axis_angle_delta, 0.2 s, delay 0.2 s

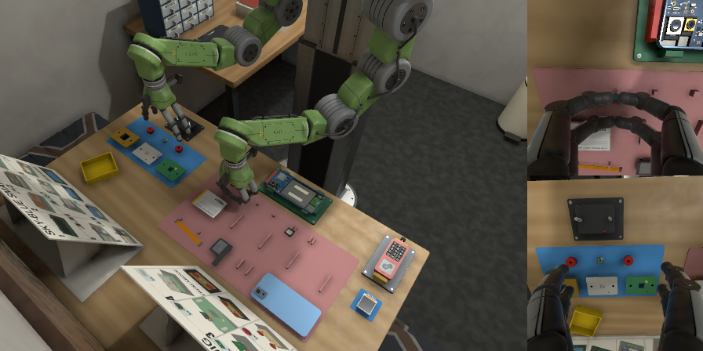R 425 -285 106, 0 0 -100, 0 100 0, 126, tips 18 -74 147, 18 74 147, -18 74 147, -18 -74 147. L 449 18 16, 0 0 -100, 0 100 0, 4, tips 19 11 131, 18 -10 131, -18 -7 130, -18 7 130. Base. Camera 894 444 889, -50 -37 -79, -61 79 1

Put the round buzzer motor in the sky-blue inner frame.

right position: 0.0 0.0 0.0; rotation: -0.80 0.60 -0.01 0.1; index: 0.0 0.0 0.0; middle: 0.0 0.0 0.0
left position: -1.6 2.5 2.0; gripper: 0.0; thumb: 0.0 -0.1 -0.1; index: 0.0 0.3 -0.2; middle: 0.0 0.1 -0.1; ring: 0.0 -0.1 -0.1
base: 0.0 0.0 0.0
